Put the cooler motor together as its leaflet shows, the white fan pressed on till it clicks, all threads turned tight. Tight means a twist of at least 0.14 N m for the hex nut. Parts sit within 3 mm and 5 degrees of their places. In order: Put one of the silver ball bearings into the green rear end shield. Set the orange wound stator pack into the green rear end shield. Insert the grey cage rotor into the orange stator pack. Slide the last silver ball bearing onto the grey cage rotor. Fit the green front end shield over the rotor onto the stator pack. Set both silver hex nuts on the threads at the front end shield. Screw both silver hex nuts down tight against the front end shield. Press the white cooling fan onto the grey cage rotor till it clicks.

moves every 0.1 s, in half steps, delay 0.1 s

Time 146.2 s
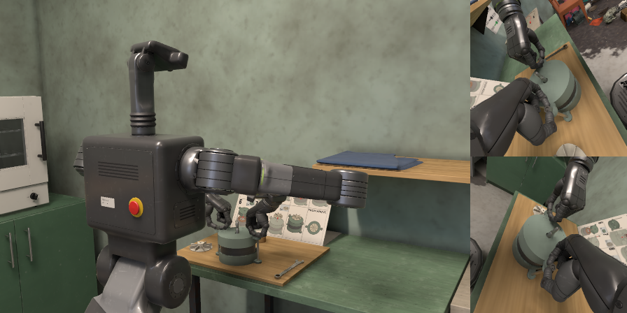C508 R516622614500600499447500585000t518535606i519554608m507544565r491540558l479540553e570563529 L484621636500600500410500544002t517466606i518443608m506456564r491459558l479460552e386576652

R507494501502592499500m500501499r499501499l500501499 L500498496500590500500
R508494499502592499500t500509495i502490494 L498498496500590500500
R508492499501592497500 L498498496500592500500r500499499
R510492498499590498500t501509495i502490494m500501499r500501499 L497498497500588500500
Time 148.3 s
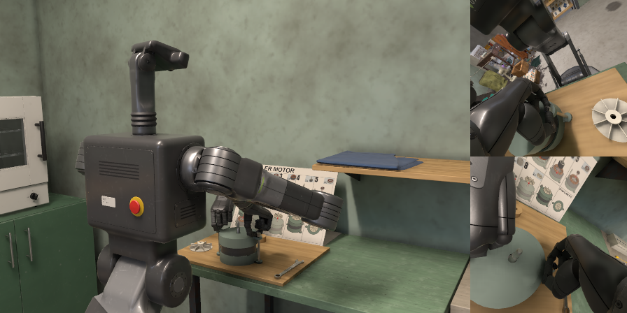C508 R516622615499600501577500564000t518541606i520549609m507545562r490543556l478541551e557581547 L485621635501600499532500595002t517466606i518442609m506455563r490458556l478459551e420572651

Rt499489500i498515499m500499507r500498508l500499505
R509494492t499487502i498517500m500500506r500499505 Lt500502500i500498500
Ri498515500m500500506r500500503 Lt500503500i500498500
R509500492t500496500i497510500r500500502l500500502 Lt500506500i499494499m500500501r500500501l500500501
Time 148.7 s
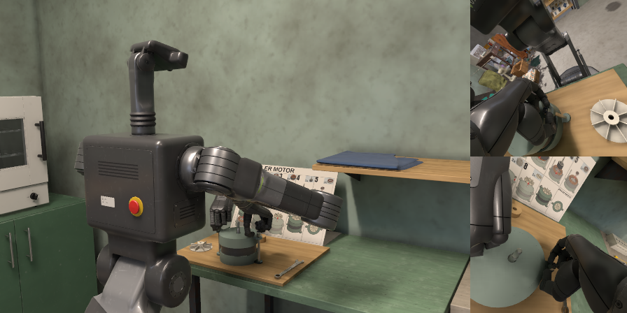C508 R516621614500600501577500564009t517530607i518564607m507544571r490540563l478541556e557581547 L484621635500600500532500595005t517468606i518440609m506455563r490458556l478459551e420572651

Ri499502500r500500502 L501498497i499494499m500501505r500500503l500501503
Ri500498500r500500502 Lt500502500m500500506r500501503
Ri500496501r500500502 Lt501500500m500500506r500502507l501502505
Rl501499501 Lm500500506l500500504
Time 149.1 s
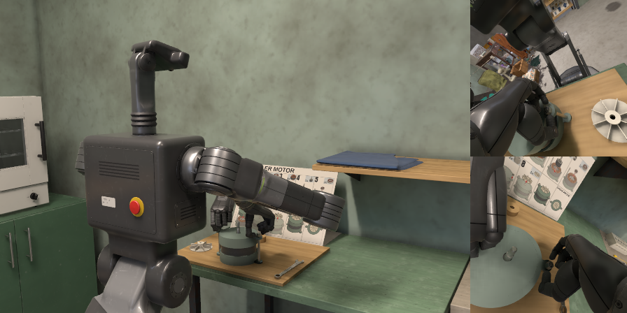C508 R517621614500600501577500563013t517528606i517568607m507543574r490540565l478541558e558581546 L484621635500600500532500595013t517473606i517434608m506456568r490458559l478460554e420572651

Ri500499500l501498502 Lm500501505r500500504l500500503
Lr500500502l500500502
Lr500500502
Lm500500501
Ll501500501
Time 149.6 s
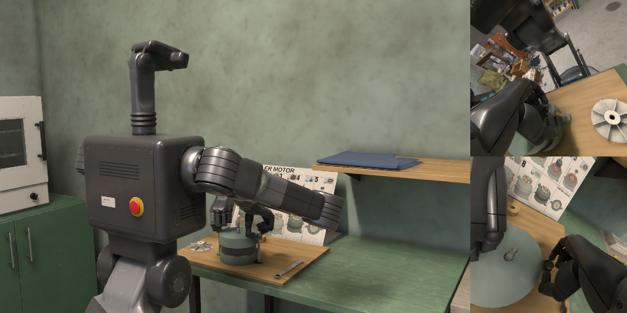C508 R517621614500600500577500564012t517528606i517566608m507543574r490540566l479539560e558581546 L484621635500600500531500595012t517472606i517434608m506457574r490460566l478460558e420572651

R499498498500492500500 L499498498500494500500
R500498500500480500500 L499498498500480500500
R500498500500468500500 L500498500500468500500
R500498500499462498500 L500498500500462500500
R500498500500460500500 L499498498500460500500
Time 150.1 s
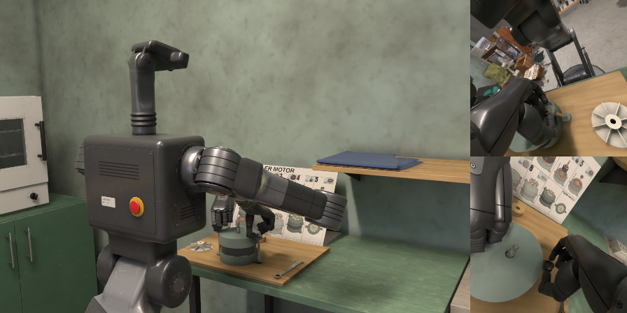C508 R517621614500600500570500572012t517528606i517566608m507543574r490540566l479539560e560579544 L484621635500600500521500598012t517472606i517434608m506457574r490460566l479460559e418573652

R502496499500460500500 L499498498500460500500
R503496501502460499500 L499498498499460498500
R500496500502460499500e518478471 L500498500499462498500
R500498500500462500500 L500498500500460500500e463500505
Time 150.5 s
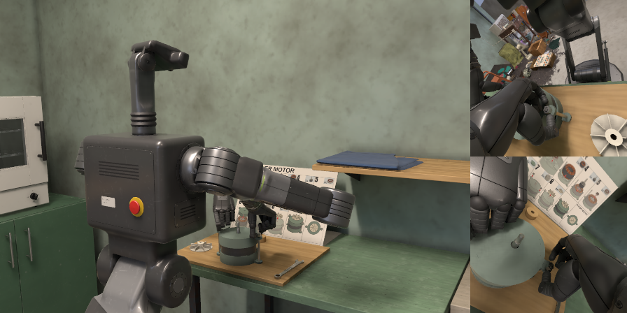C508 R518621614500600500548500588012t517528606i517566608m507543574r490540566l479539560e563576537 L484621635500600500495500600012t517472606i517434608m506457574r490460566l479460559e411575652

R500498500500462500500 L500498500500460500500
R503498501500462500500 L499498498500460500500
R500498500500460500500 L499498498500462500500
R500498500500460500500 L499498498500462500500
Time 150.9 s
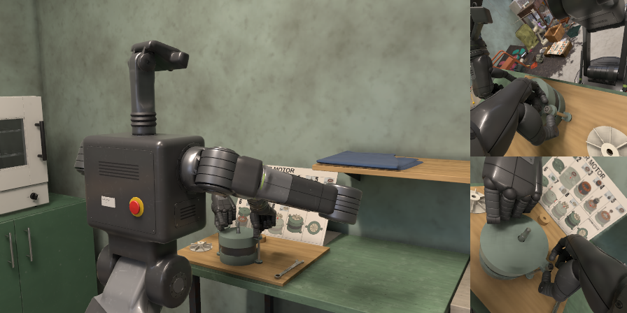C508 R518621614500600500524500597012t517528606i517566608m507543574r490540566l479539560e566573532 L485621635500600500469500595012t517472606i517434608m506457574r490460566l479460559e405575653

R500498500500460500500 L500498500500462500500
R501498502501462502500 L500498500499460498500
R500498500500462500500 L500498500499460498500
R499498498500460500500 L499498498500460500500
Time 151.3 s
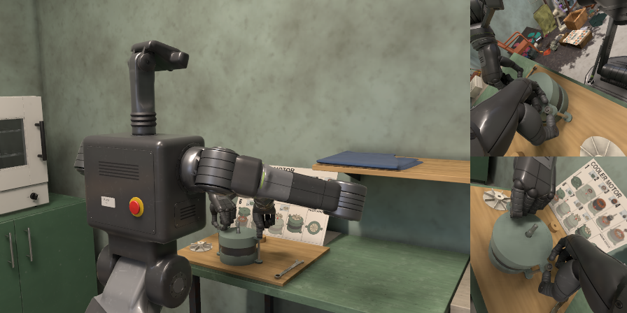C508 R518621615500600500498500600012t517528606i517566608m507543574r490540566l479539560e568569528 L485621635500600500446500584012t517472606i517434608m506457574r490460566l479460559e398576653

R499498498500460500500e507476495 L499498498502462499500
R500498500500452500500e510464498 L498498501502454499500
R500500500500438500500 L498498501500438500500
R498498501500424500500 L496498502500422500500
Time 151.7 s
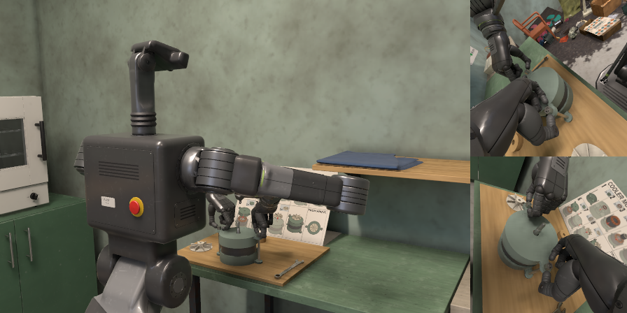C508 R518622615500600500471500596012t517528606i517566608m507543574r490540566l479539560e570565527 L485621635500600500425500566012t517472606i517434608m506457574r490460566l479460559e392577653

R498498501500416500500 L497498499500416500500e459522485
R496496500502412499500 L497498499500414500500e470536480
R496496500502410499500e486520543 L497498499500410500500
R495498498500404500500 L496498500500402500500
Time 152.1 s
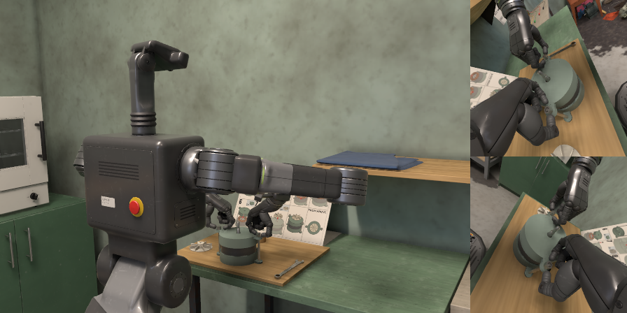C508 R518622615501600500427501568012t517528606i517566608m507543574r490540566l479539560e569561531 L485621636500600500402500520012t517472606i517434608m506457574r490460566l479460559e385580650

R495500498498394501500 L497498499502394499500
R495498498500386500500 L498498501502386499500
R495498498500384500500e458504594 L498498501502384499500
R497498497500416500500 L497496499502414499500
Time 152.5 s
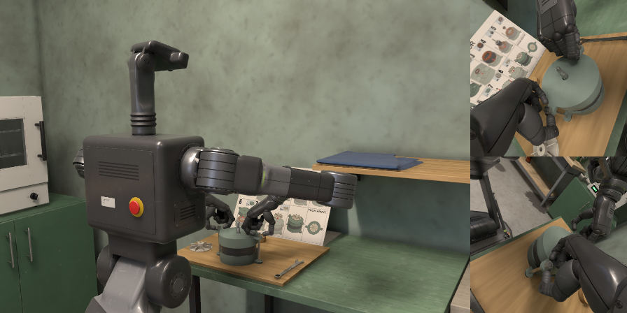C508 R518622615500600500400500508012t517528606i517566608m507543574r490540566l479539560e565566544 L484622636500600500411500454012t517472606i517434608m506457574r490460566l479460559e388588647

R497498497500458500500 L497496497500458500500
R498498496
hold
hold
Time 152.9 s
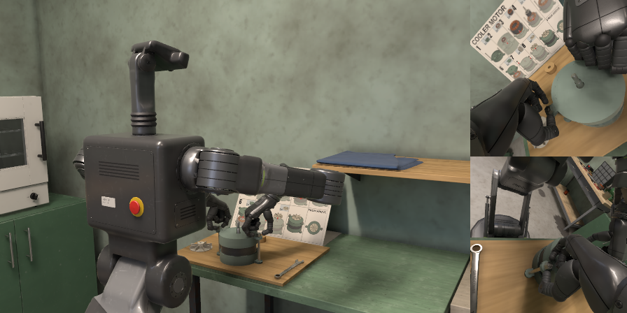C508 R517621615499600500404499471012t517528606i517566608m507543574r490540566l479539560e560566553 L484621636501600500435500424012t517472606i517434608m506457574r490460566l479460559e395593644

R499500498499456498500 L499500498501456502500
R499500498499420498500e463488561 L499500498500420500500
R497498499500428500500 L498498496502428499500
R499496498500466500500 L497498499
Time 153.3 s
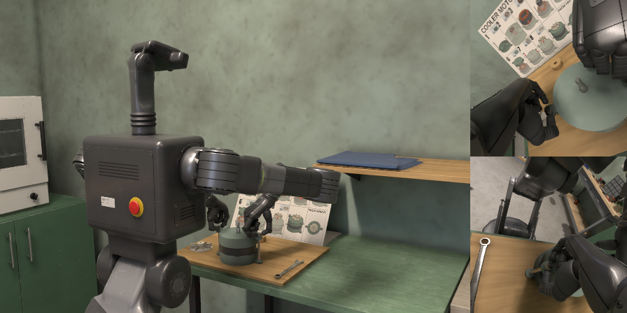C508 R517622615500600500414500449012t517528606i517566608m507543574r490540566l479539560e557565558 L484621636500600499454500411012t517472606i517434608m506457574r490460566l479460559e402596642

hold
L498498496500498500500
L499498498
hold
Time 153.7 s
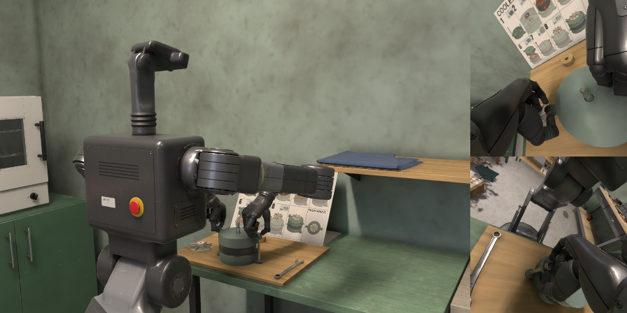C508 R517621615500600500423500436012t517528606i517566608m507543574r490540566l479539560e555564561 L484621636500600500468500405012t517472606i517434608m506457574r490460566l479460559e406598640

Rt500504500i500495500 L500498500500502500500t500495500i501505500
R500498500500502500500 L499498498500504500500
R499498498500504500500t500504500i500495500 L499498498500506500500i500505500
R499498498502506499500i500495500 Li500505500
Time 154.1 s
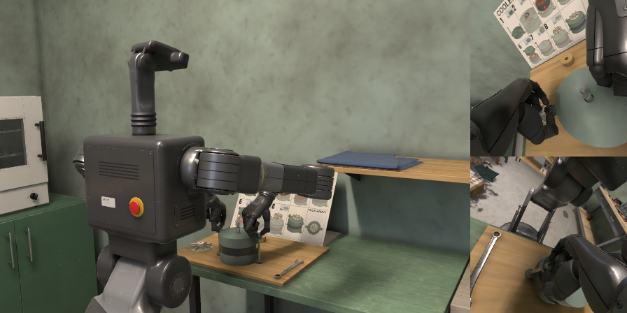C508 R517621615500600500423500437008t517530606i518563608m507543574r490540566l479539560e555564561 L484621636500600500468500405007t517469606i518437608m506457574r490460566l479460559e406598640

R499498498502506499500t500502500i501495500 L497498499500504500500t500499500i500505500
R499498498500506500500t500502500i501495500 L498498501500506500500t500501500i501505500
R500498500500522500500t500503500i500501500 L500498500500522500500i500502499
R500498500500550500500t500499499i500499499 L502498499500550500500t500496498i501505497m500500498r500500498l500500499
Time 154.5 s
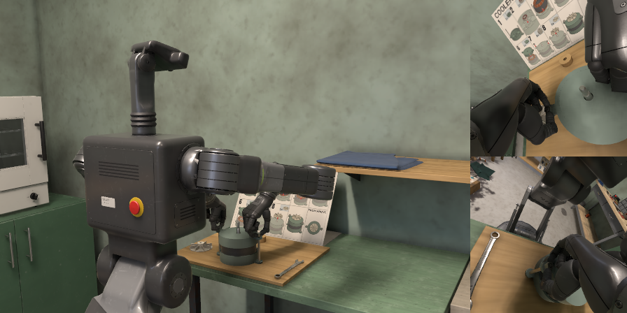C508 R517621615500600500420500440003t517533607i518559609m507543574r490540566l479539560e556564560 L484621636500600500465500406004t518468606i518442608m506457574r490460566l479460559e405597641

R500498500500574500500t501503498i501495497m500500499r500500498l500501499 L501498497500574500500t501490496i502508495m500500497r500500497l500500497
R500498500500584500500t501507496i502490495m500500497r500500497l501500497e537504434 L499498498500584500500t501489495i502509495m500500497
R503498501501586502500t502510495i502489494l501500497 L499498498500586500500t502489495i502510495m500500497r500500497l501500498
R502498499501586502500m500500497r500500497l501500497 L502498499500588500500m500500497r500500497l501499498e438452522
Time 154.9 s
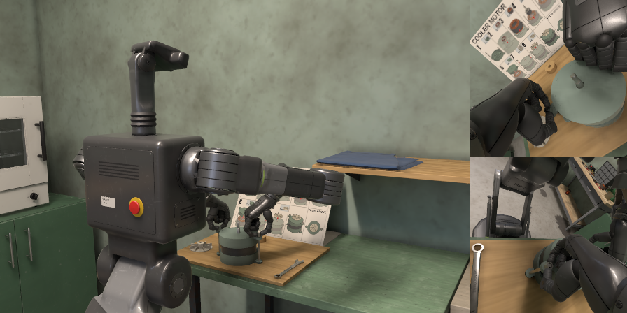C508 R517622615501600500403500476002t518534606i519558608m507543573r490540565l479539559e561566552 L484621636500600500430500428002t517467606i519443608m506457571r490460563l479460557e395593644

R502498499501586502500t501510495i502488494m500500497r500500497l501500497 L501498497499588498500m500500497l501499498
R502496499502586499500m500500497r500500497 L501498497499586498500m500500497r500500497l500500498
R503496497502588499500m500500497r500500497l500500498e524484438 L501498497499586498500t501489494m500500497l500500498
R503498497500586500500m500500497r500500497l500500498 L501498497500586500500i500511494m500500497r500499497l500500498
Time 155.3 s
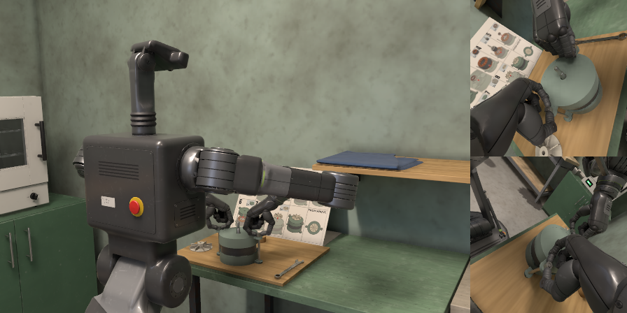C508 R518622615500600500406500533002t518534606i521558608m507544569r490540561l480539555e567565538 L484621636500600500402500478002t518466606i520443608m506456568r490460560l479460554e385584648

R501498497501586502500 L501498497500586500500
R501498497501586502500m500500497r500501498l500501498 L501498497500586500500m500499498r500499498l500499498
R500498496500586500500 L501498497500586500500
R498498496500586500500 L501498497500588500500
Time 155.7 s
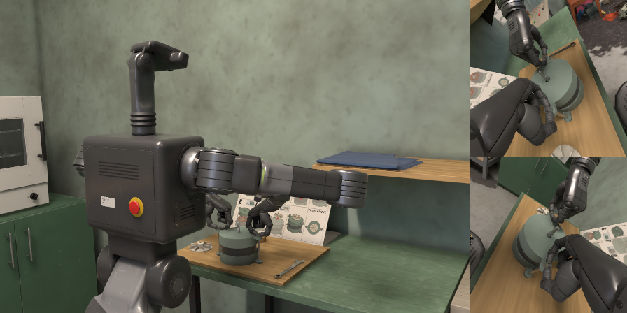C508 R518622615500600500438500579002t518534606i521558609m507544566r491540558l479539553e570562529 L485621636500600500406500534002t518466606i518443608m506456564r490459558l479459552e386579651

R498498496500588500500m500501498r499501499l500501499 L501498497500590500500m500499499r499499499
R498498496500588500500 L500498496500590500500
R499496498500588500500e487534530 L500498496500588500500
R499496498500588500500r500501499l500501500 L500498496500588500500
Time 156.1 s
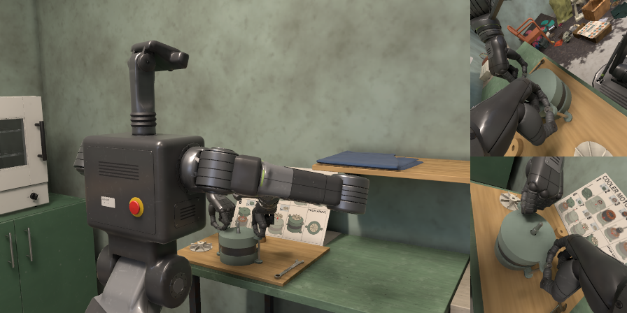C508 R519622615500600500490500600002t518534606i521558609m507544563r490541557l478541551e569566528 L485621635500600500439500579003t518466606i518443608m506455563r490458556l479459551e396578652

R497496499500588500500 L498498496501588502500
R497496499500588500500 L498498496501588502500
R497496499499570498500e471526560 L498496496501570502500
R497496499499540498500 L498496496501540502500
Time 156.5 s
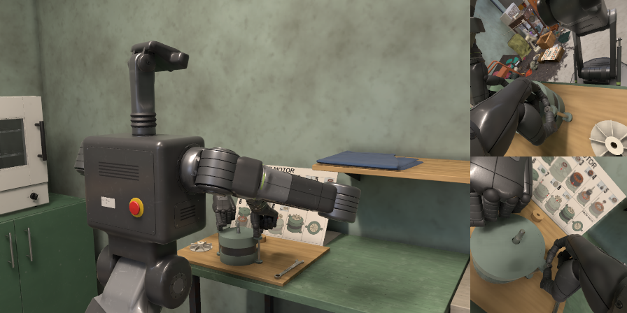C508 R519622614499600501546500589002t518534607i521557609m507545563r490542556l478542551e565574536 L485621635501600500492500600003t518466606i518443608m506455563r490458556l478459551e411577652

hold
hold
Rt503511494r500501499
R498496501499504498500 L498496496500504500500
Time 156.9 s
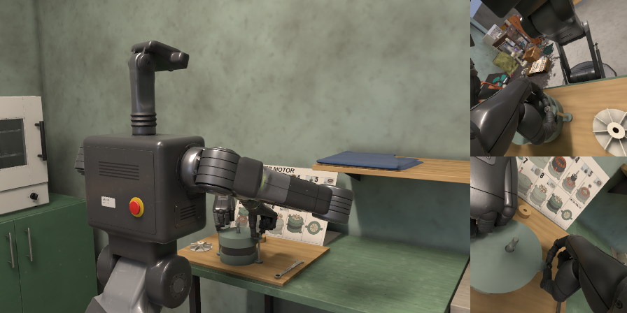C508 R519622614500600501561499579002t517534607i521557609m507545563r490542556l478542551e563575541 L485621635500600500509500600003t518466606i518443608m506455563r490458556l478459551e415576651

R498496501497522499500 L498496496500524500500
R497496499498540501500 L498496496500540500500
R496496500498534501500 L498498496500536500500
R498496501500518500500
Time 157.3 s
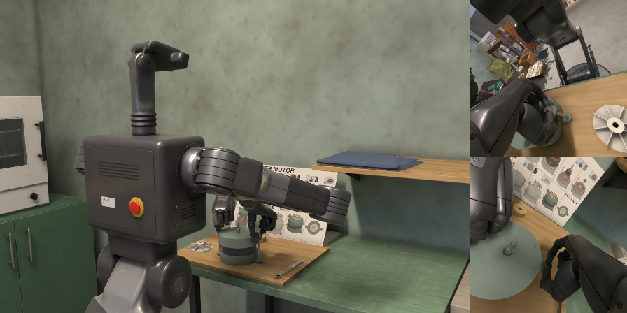C508 R519622614500600501570500571002t519534607i521557609m507545563r490543556l478542551e561577543 L485621635500600500521500598003t518466607i518443608m506455563r490458556l478459551e418575651

hold
hold
R498498501497496499500t501508496i499492495 L499498498503498501500t501492496i502508495r500499500
R498498501497492499500t500503499i499497499 L499498498503494501500t500497499i500503499
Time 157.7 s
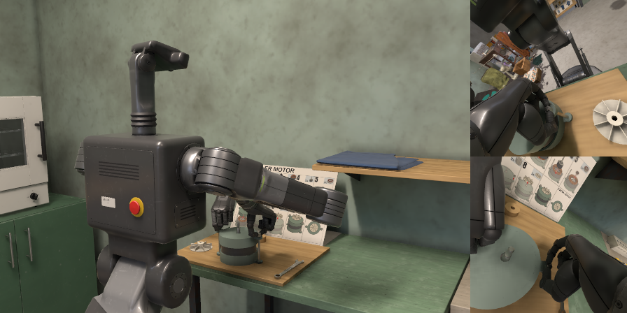C508 R519622614500600501576500565002t519533607i521557609m507545563r490543556l478542551e560578545 L485621635500600499529501596003t518466607i518443608m506455563r490458556l478459551e420575650

R498498501497490499500t500499500i501500500 L499498498500490500500t500501500i500499500r500501500e493494503
R500496500499484498500t500499500i501501500 L499498498500482500500t500502500r500501500
R501498502499454498500t500498500i501502500 L500498500500454500500t500502500i500498500
R501498502500422500500t500497500i500503500e539462438 L498498501500422500500t500502500i500497500
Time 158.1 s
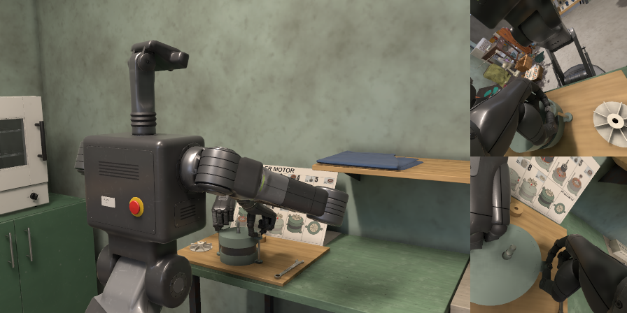C508 R519621614500600500571500570004t519532607i521558609m507545563r490543556l478542551e561577544 L485621635500600500523500597005t518468607i518442609m506455563r490458556l478459551e419574651

R500498500500400500500t500494501i500507500m500500502r500499501l500499501 L496498502500400500500t500505500i499493500m500501502r500500501l500501501
R498496501500394500500t498493499i498507499m500499506r500499502l500500503 L498498501500396500500t499505499i499493499m500501505r500501502l501502503
R498498501499394498500t498496499r500499505l501498505 L498498501500396500500t499502499m500500506r500501506l500502505
R498498501500396500500t499501499i498502499m500500506r500499504l500499503e520448465 L499498503500398500500m500500506e412504498
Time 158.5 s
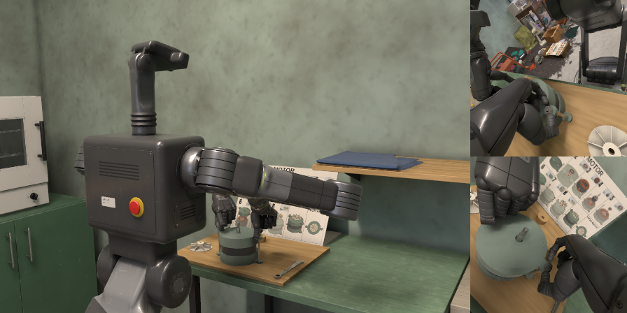C508 R519622615500600500522500598013t518526607i520564609m507544565r490542557l478541552e567570532 L485621635500600500466500594012t518473607i518436608m506456565r490459557l478460552e404578652

R497498499500402500500t500503500i498501500m499500506r500499506l501498504e514444487 L497498503499404498500t500499500m500500505
R498496501501410502500r500499505 L496498502499410498500m500501505r500500502l501500502
R498498501500414500500i499500500r500499504l501499503 L497498499499414498500r500500502
R498498501500416500500m500500501r500500502 L497498499500416500500r500500502l501500502
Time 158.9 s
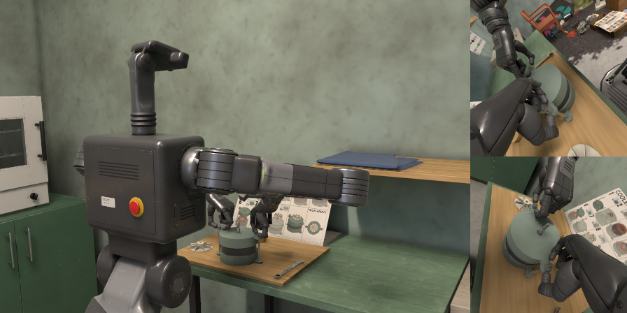C508 R518622615501600499458501591013t517527607i518566608m506544573r490540564l479539557e570560528 L485621636500600500416500555013t517473606i517434608m506456573r490460563l478461556e389578652

R498498501500414500500 L497498499500414500500r500500502l500500502
R496498500501408502500r500500501l500500501 L496500500500408500500r500500502
R495498498501404502500 L497496499499404498500l500500501
R495496498501430502500 L498496501499430498500
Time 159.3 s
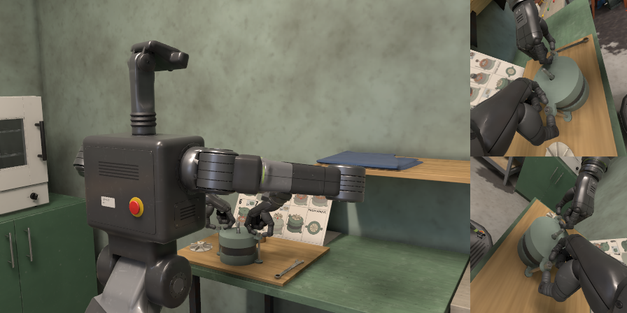C508 R518622615501600500416501555012t517528607i517566608m506543574r490540566l479539559e569561534 L485622636500600500400500501012t517473606i517434608m506456574r490460565l479461559e384580650

R497496499501464502500 L500496500
L500498500502490499500
hold
hold
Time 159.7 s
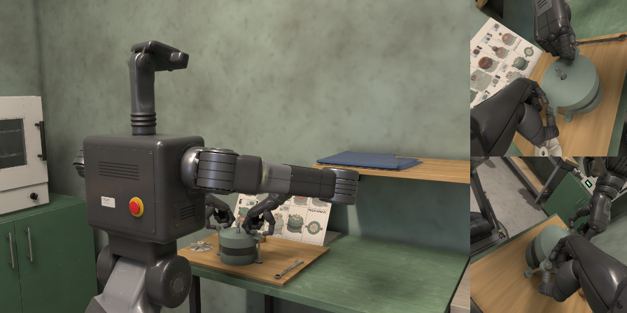C508 R518621615499600500403499525012t517528607i517566608m506543574r490540566l479539560e567563540 L485621636501600500404501471012t517473606i517434608m506456574r490460566l479461559e385584649

hold
R497498499499502498500t500505500i500495500 L499498498499504503500t500495500i500505500
R497498499499504498500
R499498498500506500500i501495500 L499498498500506500500i501505500
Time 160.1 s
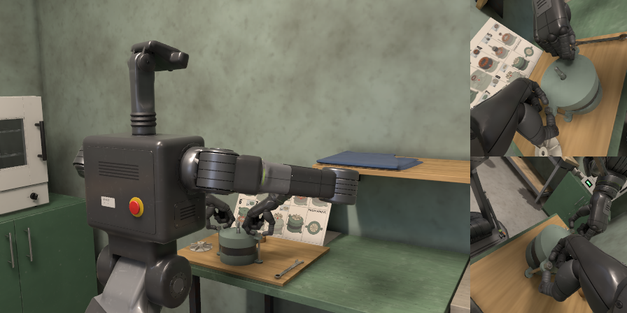C508 R518621615500600500403500526009t517530607i518564608m506543574r490540566l479539560e567563540 L485621636500600500404500471009t517470606i518436608m506456574r490460566l479461559e385584649

R499498498502506499500i501495500 L499500498500506500500t500498500i501505500
R499498498502506499500t500501500i501495500 L499498498500506500500t500503500i501505500
R499498498500510500500t500502500i500495500 L500498500500510500500t500504500i500505500
R501498497500534500500t500497500e510488476 L500498500500534500500i500505500
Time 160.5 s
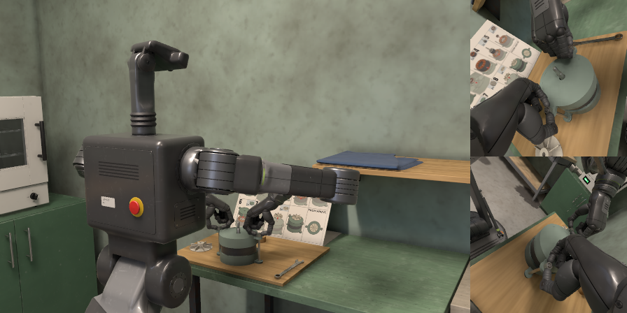C508 R518621615500600500405500530003t517532607i519558608m506543574r490540566l479539560e567563539 L485621636500600500403500475005t517469606i519442608m506456574r490460566l479461559e385583649

R501500497500562500500t501506496i501493496m500500499r500500499l500501499 L499498498500562500500t501492497i501506496m500500499r500500499l500500499
R503498497500580500500t502514492i503487491m500500497r500500497l501500497 L499498498500580500500t502484493i503512491m500500497r500500497l501500498
R503498497500586500500t502520489i504482487m500500497l501500497 L500498496500584500500t502479490i504517487l501500497
R500498496500584500500m500500497r500500497l501501497 L501498497499584498500m500500497r500500497
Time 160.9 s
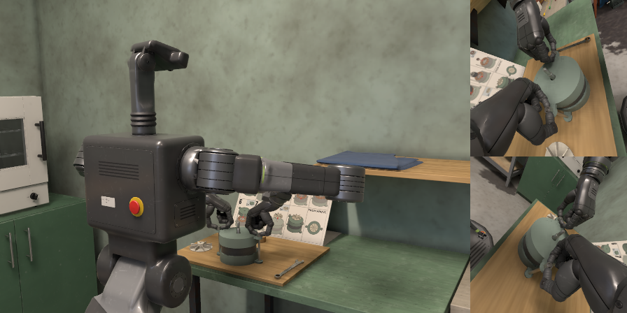C508 R518622615500600500424500564001t518534606i518558608m506543572r490540564l479539558e569560533 L485622636499600500401499514003t517467605i518443608m506456572r490460564l479461558e384579650

R500498496501584502500t502519489i505480486m500500497r500500497l501500497e503510472 L501498497499586498500t503481490i505519487m500500497r500500497l501499497
R498498496501584502500m500500497r500500497l500500498 L500498496499586498500t503481489m500500497r500500497
R499498498500586500500m500500497r500500497l500500498 L500498496500586500500m500500497r500500497l500500498
R499498498500586500500m500500497r500500497l500500498 L500498496500586500500i505520486m500500497r500500497l500500498
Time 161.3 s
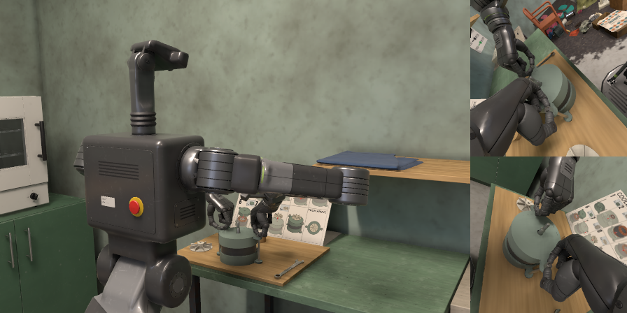C508 R518622615500600499469500595001t518534606i518558608m506544568r491540561l479539555e570561528 L485621636500600500423500564002t517466606i518443608m507456569r490460560l479460554e390577652

R499496498502584499500 L500498496500584500500
R499496498502580499500m500500497r499501498l500501498 L500500496500580500500m500500497r500499498l500499498
R500496500502574499500 L499500494500572500500
R500496500500562500500 L499500494500562500500
